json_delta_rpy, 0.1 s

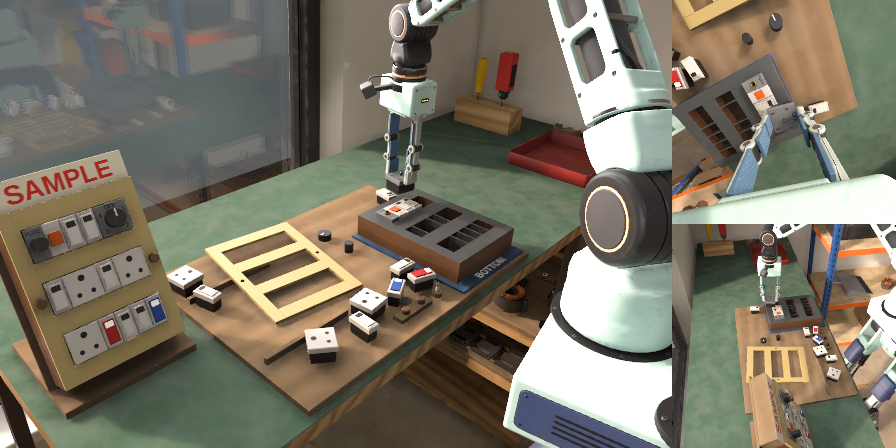R 491 -306 136, 1 0 -100, 93 -36 0, 43. Base. Camera -5 668 611, 48 -73 -49, -83 -56 2

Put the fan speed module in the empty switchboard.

{"arm": {"position": {"x": -9.3, "y": -7.1, "z": -1.7}, "rotation": {"roll": -0.3, "pitch": 0.0, "yaw": 2.5}, "grip": 0.25}}
